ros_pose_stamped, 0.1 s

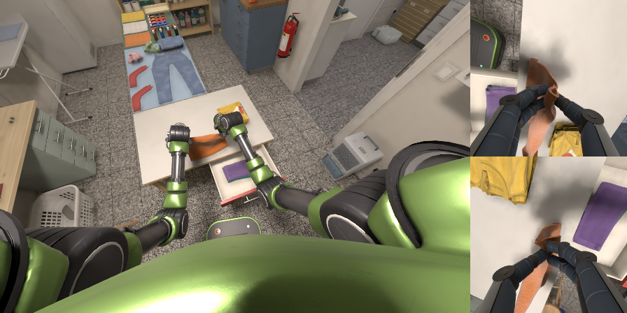R 637 -12 992, 17 6 -98, -81 -57 -17, 0, tips 0 -9 144, 12 4 146, -12 4 145. L 606 182 993, 17 -1 -99, 93 32 15, 0, tips 0 10 145, 12 -7 147, -12 -6 147. Base. Head -9 63. Camera 97 -9 1743, 45 -7 -89, -15 -99 0
right_pose: {position: {x: 0.6366, y: -0.0123, z: 0.9923}, orientation: {x: -0.883, y: 0.460, z: -0.060, w: 0.064}}
right_gripper: {position: 0.0000}
right_thumb: {thumb_x: 0.0000, thumb_y: -0.0087, thumb_z: 0.1441}
right_index: {index_x: 0.0115, index_y: 0.0044, index_z: 0.1462}
right_middle: {middle_x: -0.0115, middle_y: 0.0039, middle_z: 0.1448}
left_pose: {position: {x: 0.6063, y: 0.1816, z: 0.9928}, orientation: {x: 0.581, y: 0.810, z: 0.044, w: 0.071}}
left_gripper: {position: 0.0000}
left_thumb: {thumb_x: 0.0000, thumb_y: 0.0098, thumb_z: 0.1455}
left_index: {index_x: 0.0115, index_y: -0.0068, index_z: 0.1471}
left_middle: {middle_x: -0.0115, middle_y: -0.0065, middle_z: 0.1471}
base: {forward: 0.0000, left: 0.0000, turn_left: 0.000}
head: {pan: -0.152, tilt: 1.100}

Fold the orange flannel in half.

right_pose: {position: {x: 0.6582, y: -0.0091, z: 0.9693}, orientation: {x: -0.884, y: 0.461, z: -0.053, w: 0.057}}
right_thumb: {thumb_x: 0.0000, thumb_y: 0.0156, thumb_z: 0.1293}
right_index: {index_x: 0.0115, index_y: -0.0161, index_z: 0.1347}
right_middle: {middle_x: -0.0115, middle_y: -0.0125, middle_z: 0.1361}
left_pose: {position: {x: 0.6280, y: 0.1857, z: 0.9698}, orientation: {x: 0.581, y: 0.811, z: 0.036, w: 0.065}}
left_thumb: {thumb_x: 0.0000, thumb_y: -0.0194, thumb_z: 0.1283}
left_index: {index_x: 0.0115, index_y: 0.0163, index_z: 0.1346}
left_middle: {middle_x: -0.0115, middle_y: 0.0165, middle_z: 0.1344}
base: {forward: 0.0000, left: -0.0001, turn_left: 0.000}
